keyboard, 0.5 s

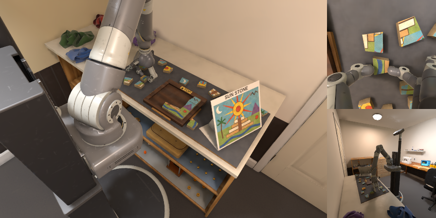R -87 743 914, -3 100 3, -75 -5 66, 30, tips 0 -29 158, 30 116 165, 0 24 160, -30 120 161. Base. Camera 1570, 2 74 67, 100 -3 0

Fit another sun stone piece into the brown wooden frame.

> d10 r38 s22 e9 x15 index 0 -6 4 ring 0 -12 8
